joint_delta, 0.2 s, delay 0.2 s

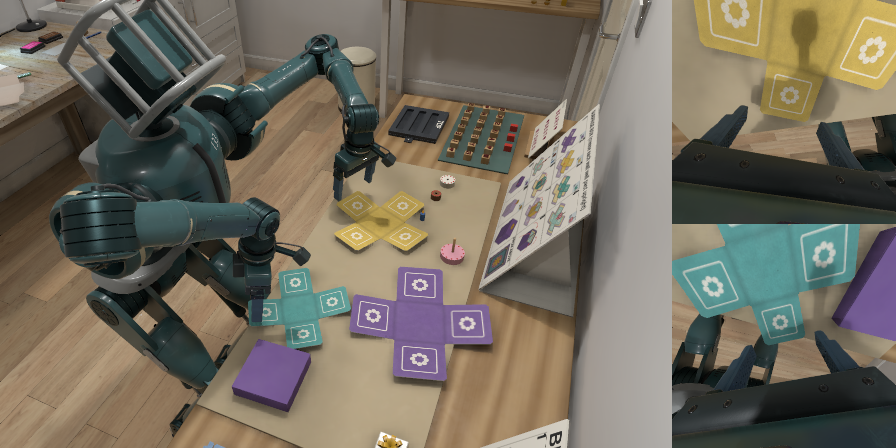R joints 135 26 -130 129 -56 61 44, 291 -121 61, -13 -8 -99, 54 -84 0, 83. L joints 123 67 -121 124 -76 91 28, 338 294 64, -14 6 -99, -41 -91 0, 97. Torso joints 262. Base. Camera 724 -663 837, -31 69 -66, 92 39 -3

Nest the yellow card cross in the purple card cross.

R501501500500500500498500 L480498493505481480507500 B500500500
